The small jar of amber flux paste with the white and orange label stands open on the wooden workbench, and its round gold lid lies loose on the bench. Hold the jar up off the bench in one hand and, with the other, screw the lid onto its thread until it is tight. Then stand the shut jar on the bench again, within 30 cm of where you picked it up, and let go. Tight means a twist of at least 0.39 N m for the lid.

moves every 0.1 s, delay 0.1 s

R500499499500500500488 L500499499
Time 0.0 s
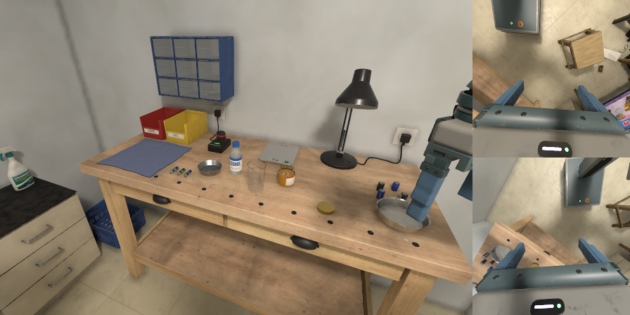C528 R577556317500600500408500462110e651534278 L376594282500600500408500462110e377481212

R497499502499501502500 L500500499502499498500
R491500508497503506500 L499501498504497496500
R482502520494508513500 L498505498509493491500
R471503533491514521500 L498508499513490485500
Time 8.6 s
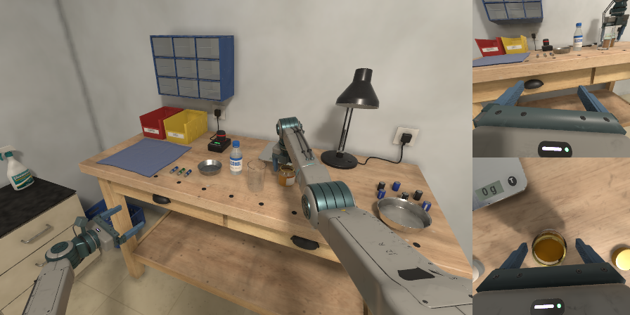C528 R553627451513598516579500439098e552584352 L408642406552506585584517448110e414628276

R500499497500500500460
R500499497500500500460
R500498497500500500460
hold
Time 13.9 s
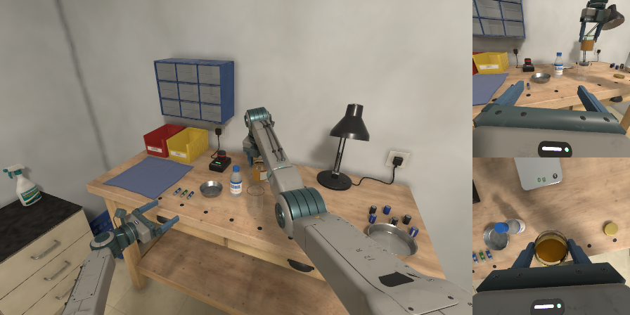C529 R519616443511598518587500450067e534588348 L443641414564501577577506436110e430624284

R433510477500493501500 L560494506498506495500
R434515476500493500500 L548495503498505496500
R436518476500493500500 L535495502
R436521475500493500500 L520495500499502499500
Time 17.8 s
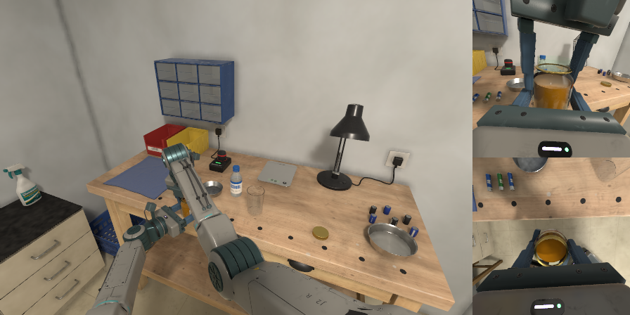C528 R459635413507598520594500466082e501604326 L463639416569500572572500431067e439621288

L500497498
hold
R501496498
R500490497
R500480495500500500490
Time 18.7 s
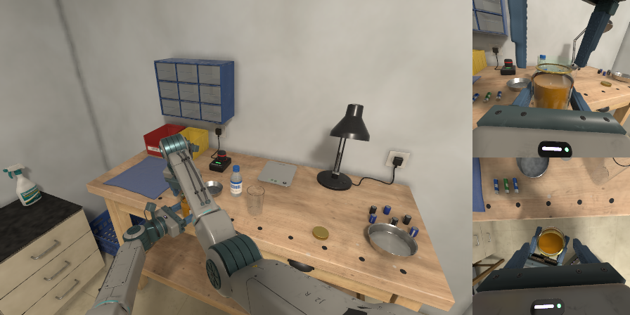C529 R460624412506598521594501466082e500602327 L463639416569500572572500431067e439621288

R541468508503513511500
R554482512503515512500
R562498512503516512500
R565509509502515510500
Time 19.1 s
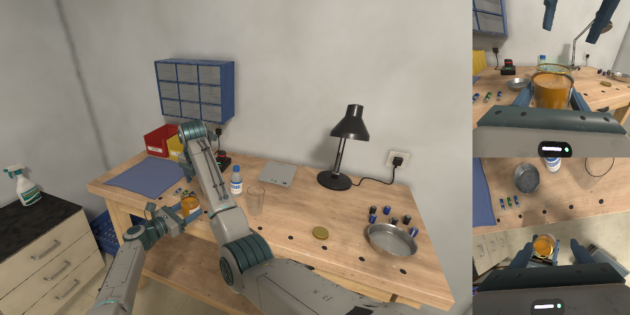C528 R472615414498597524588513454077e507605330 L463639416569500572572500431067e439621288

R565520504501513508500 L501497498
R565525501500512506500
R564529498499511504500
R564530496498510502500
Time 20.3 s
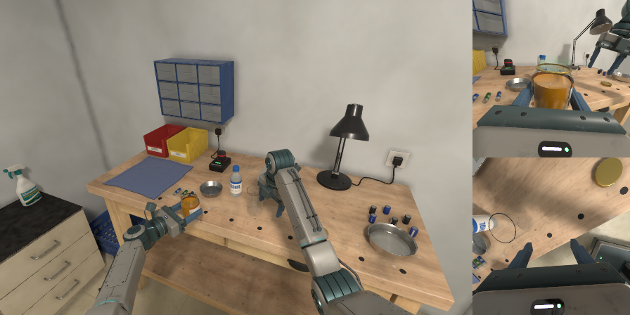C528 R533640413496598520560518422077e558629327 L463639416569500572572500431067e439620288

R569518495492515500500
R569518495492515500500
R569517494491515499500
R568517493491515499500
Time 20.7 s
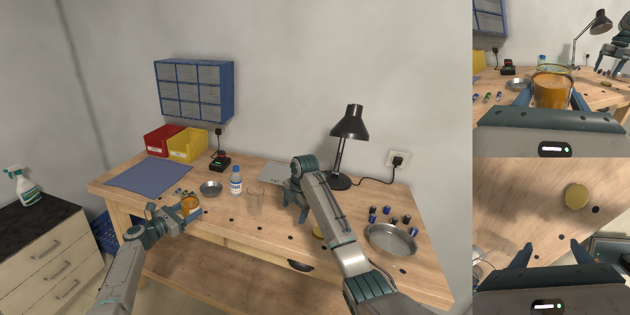C528 R558647412499599510544510411077e579627325 L463639416569500572572500431067e439620288

R564515493492514499500
R557513493493512500500
R544509493495509500500
R530505494497506500500
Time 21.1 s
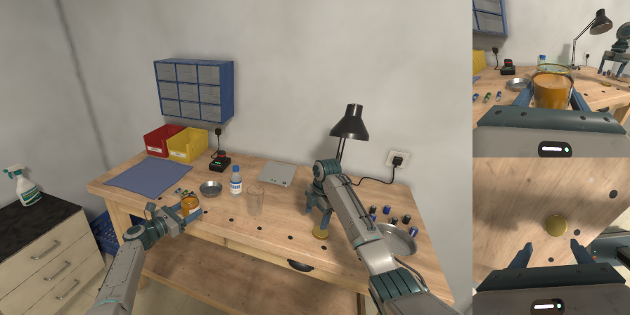C528 R575652411500600503533503406077e588624324 L462639416569500572572500431067e438620288

R516501496
R507499497499502499500
hold
hold
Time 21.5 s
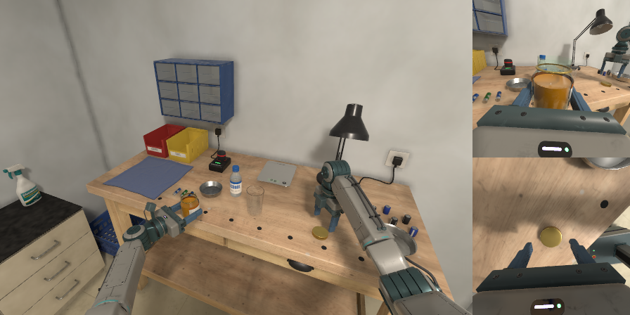C528 R581653410500600500528500404077e593622323 L462639416569500572572500431067e438620288

hold
R500503498
R500510498
R500520498
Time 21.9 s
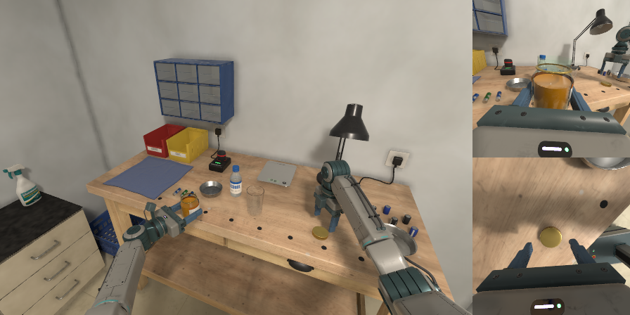C528 R581654410501600500528500404077e593622323 L462639416569500572572500431067e438620288

R500528498500500501500
R500529497
R500526497
R500518497
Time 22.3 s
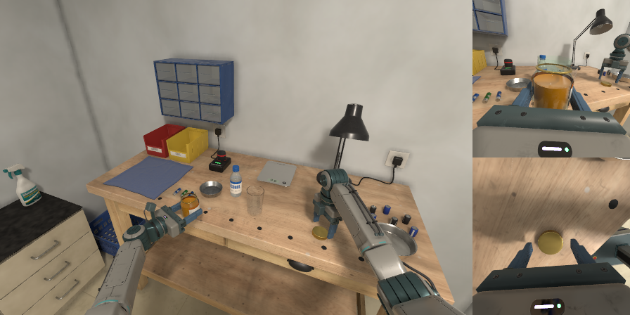C529 R581663410500600500528500404077e592625321 L462639416569500572572500431067e439620288

R500511498501500500460
R500505498501500500460
R500501498501500500460
hold
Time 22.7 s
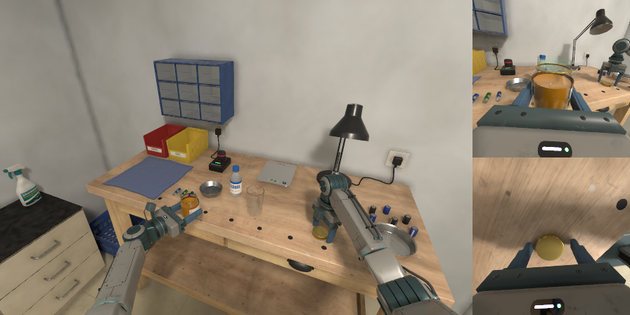C528 R581667410500600500528500404076e592626320 L462639416569500572572500431067e439620288

R499498498500500500460
R499498499500500500490
R499496499500500500490
R499490499500500500490
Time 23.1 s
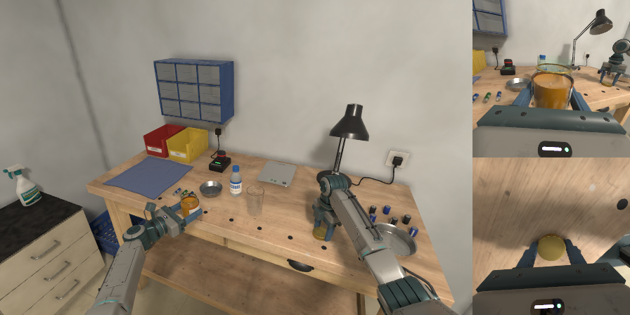C528 R581667410500600500528500404056e592626320 L462639416569500572572500431067e438620288

R498482499
R492471499501498500500
R483464500501494500500
R468464502502489501500
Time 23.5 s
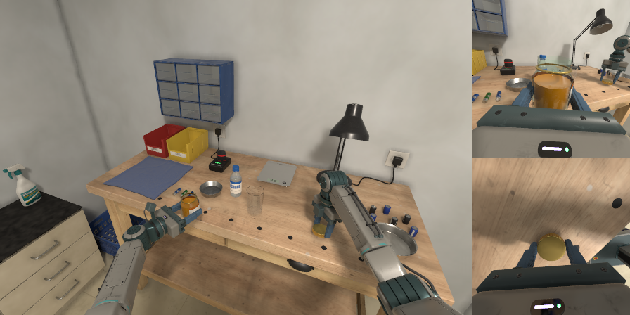C529 R580662410500600501529501404056e592625321 L462639416569500572572500431067e438620288

R452469505503484502500
R440475506505480503500
R433478507505478503500
R430479506506476503500
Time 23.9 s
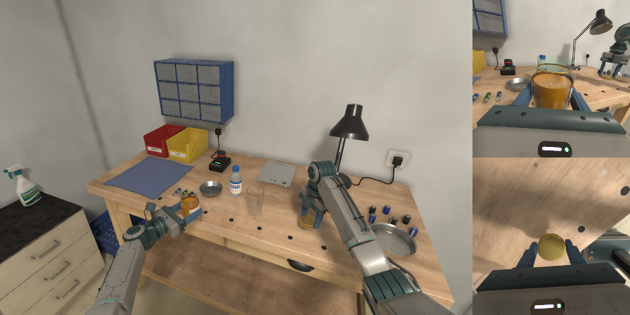C529 R563652412497600505548506412056e582626325 L462639416569500572572500431067e439620288

R430478506506476502500
R430477507506475502500
R430476508506475502500
R430474509505475502500
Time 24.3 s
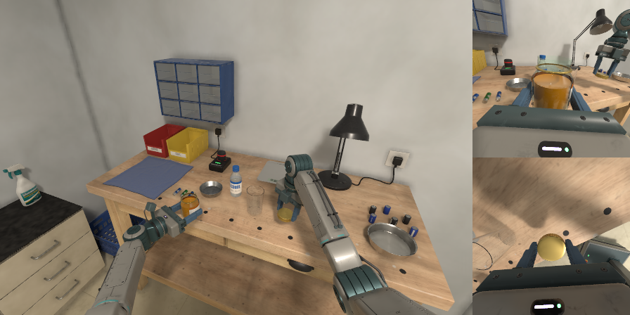C528 R541645415492599509569512429056e566626328 L463639416569500572572500431067e439620288

R431473510505476502500
R433470510504477502500
R434468510504478501500
R435465509504479501500
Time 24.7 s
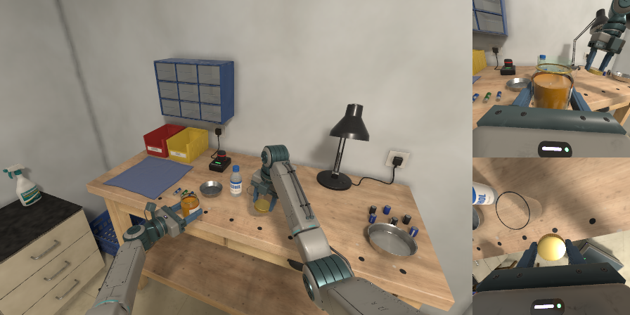C529 R522638418488599511583516447056e553623332 L463639416569500572572500431067e439620288

R435464508503479500500
R436463506502480500500
R436462504502479499500
R436463501501479498500
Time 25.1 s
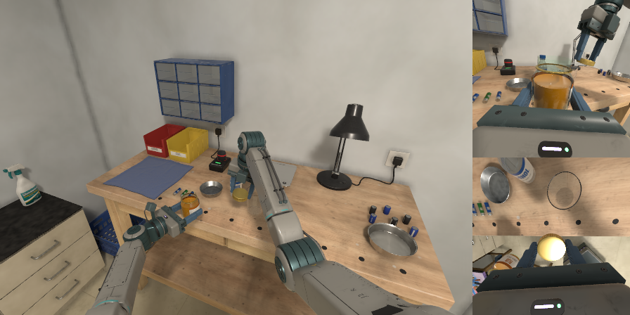C529 R502628421486598510593517468056e537614336 L463639416569500572572500431067e439620288

R436465498501478497500
R435469493500477495500
R435474488499475494500
R436481482498473492500
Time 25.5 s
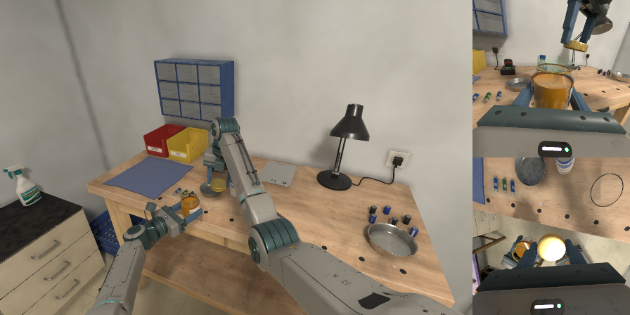C529 R482618421487599507599513491056e522602339 L463639416569500572572500431067e439620288

R440489478497473490500
R450498478497475491500
R462505480498480492500
R477510486499487495500
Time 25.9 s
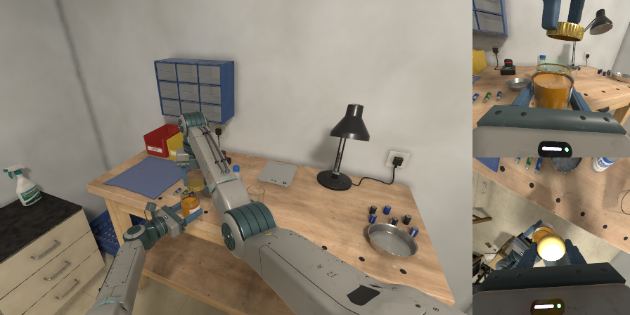C528 R464615415496600501598504519056e508589338 L463639416569500572572500431067e440621288

R489513491
R497511496
R500509497
hold
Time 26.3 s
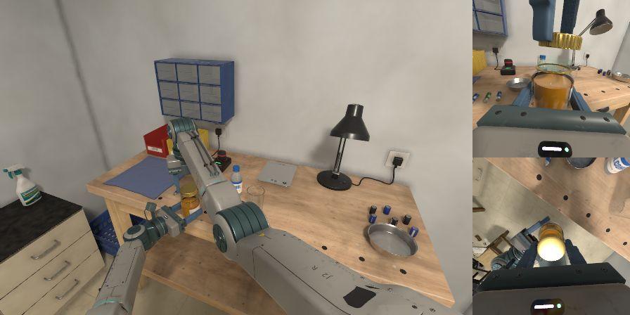C529 R459619413499600501596500528056e503588336 L463639416569500572572500431067e439621288

R500501498500500500500
hold
hold
hold
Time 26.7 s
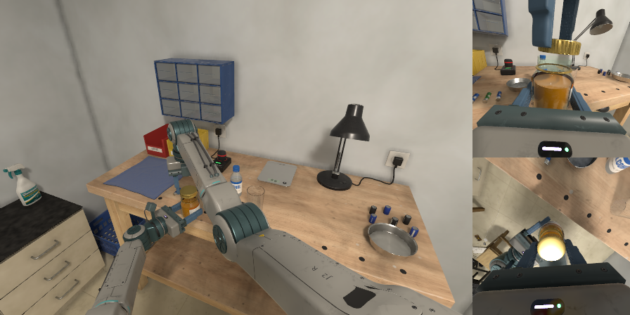C528 R459620413499600501596500528056e504588336 L463639416569500572572500431067e439621288

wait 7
R500498499
R499498500
R499499501
R500500500
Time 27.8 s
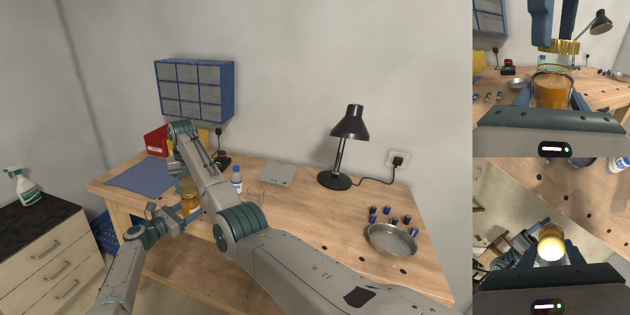C529 R459620413499600501596500528056e503587336 L463639416569500572572500431067e439621288

R500502499
R501503498
R501505498
R501506497
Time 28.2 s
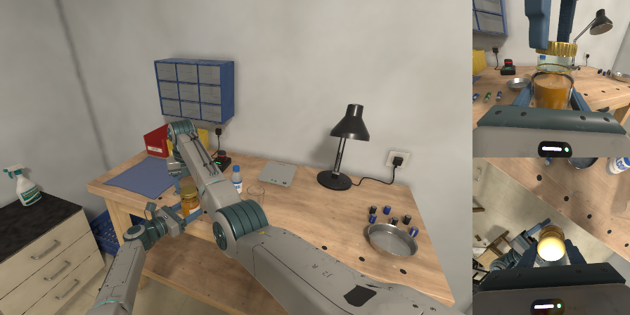C529 R459621413499600500596500528056e504587336 L463639416569500572572500431067e439621288

R500505498
hold
hold
R501498497
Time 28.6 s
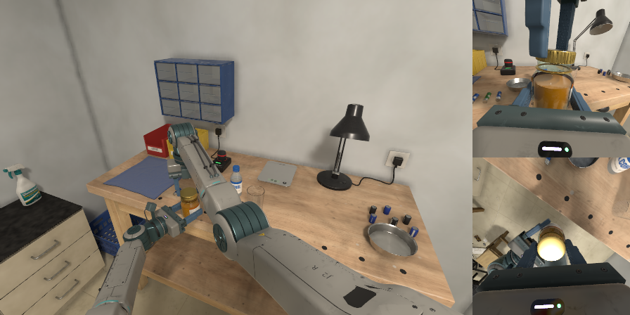C529 R459623414499600501596500528056e504588336 L463639416569500572572500431067e439621288

R501498497
hold
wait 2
R501500498
R501503498
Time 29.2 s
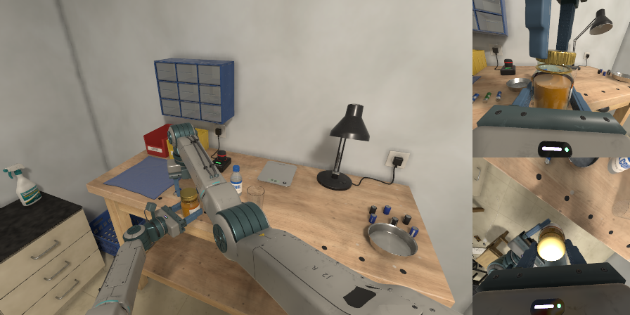C529 R459623413499600501596500528056e504588336 L463639416569500572572500431067e439621288

R501504498500507500500
R501504498500520500500
R502503498500536500500
R503502497500550500500
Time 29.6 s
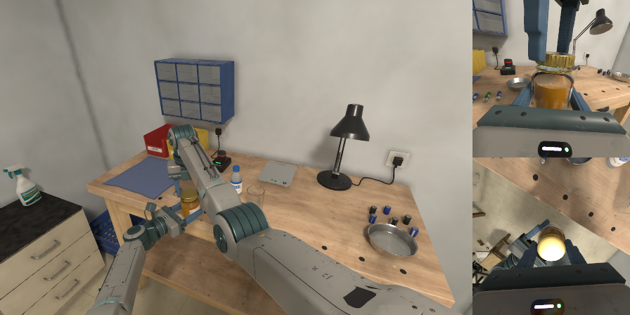C529 R459625414499600500599500517056e504588336 L463640416569500572572500431067e439620288

R503501497500559500500
R503500497500564500500
R503500496499566500500
R502500496500566500500
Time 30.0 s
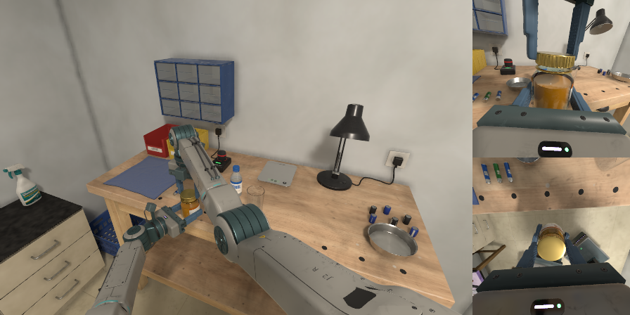C529 R460625413500600500590501457056e504589336 L463640416569500572572500431067e439620288

R502501496500566500500
R502501495500566500500
R501500495500566500500
R501500495500566500500
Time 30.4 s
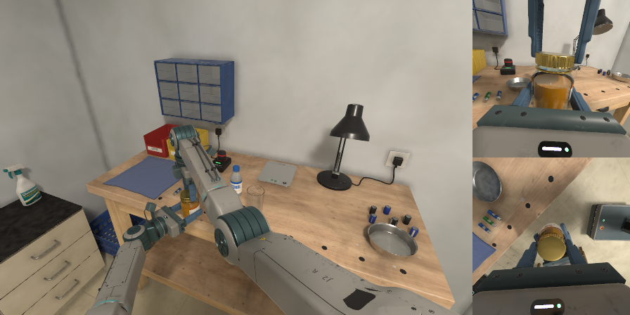C529 R460625413500600501531501405056e504591335 L463639416569500572572500431067e439620288

R500500495499566500500
R500501495499566500500
R499501496500566500500
R499501496500566500500
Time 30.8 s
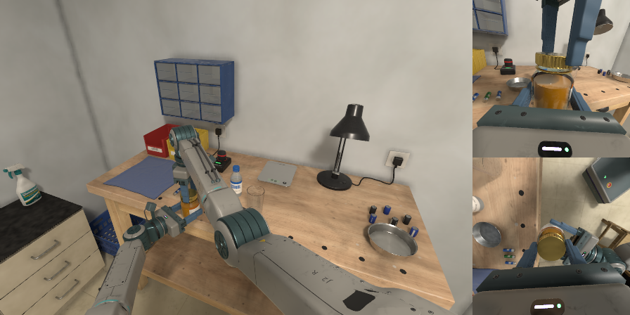C528 R460625412500600500470500405056e504591335 L463639416569500572572500431067e439620288

R498500496500566500500
R498500496500566501500
R498500497500566501500
R498500497500566501500
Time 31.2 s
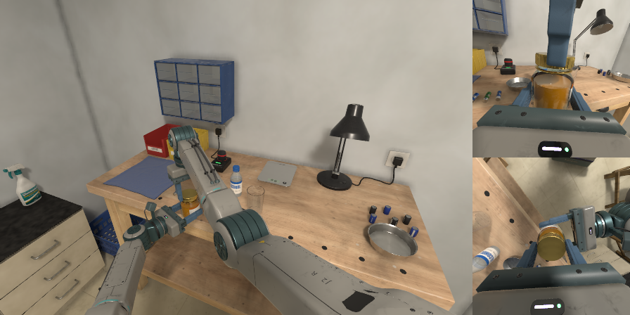C529 R460625411500600500415500448056e504592334 L463639416569500572572500431067e439620288

R498500498500566500500
R498500498500566500500
R498500499500565500500
R498500499500561500500
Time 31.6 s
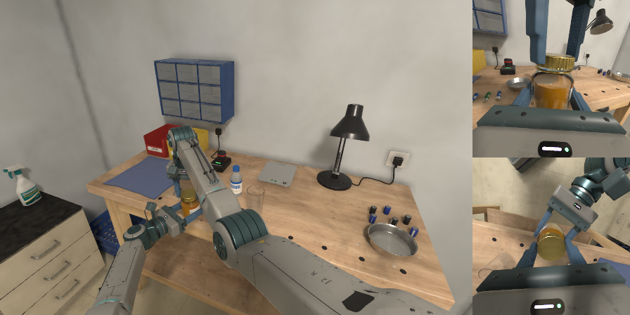C529 R459625411500600500403500525056e503592334 L463639416569500572572500431067e439620288

R498500499500555500500
R499500499500550500500
R499500499501548500500
R500500500501547500500
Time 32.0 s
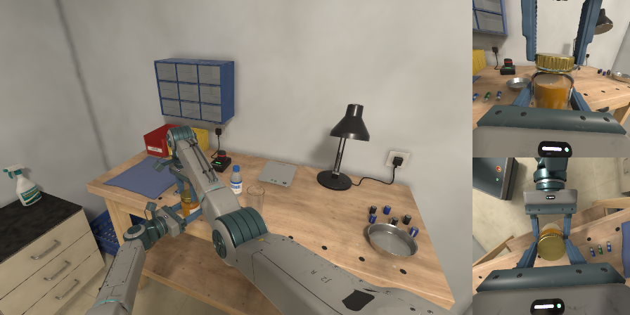C529 R458625411500600500432500574056e503590334 L463639416569500572572500431067e439620288

R500500500500547500500
R500500500500547500500
R501498498500493500500 L500498498500500500500
R501498497
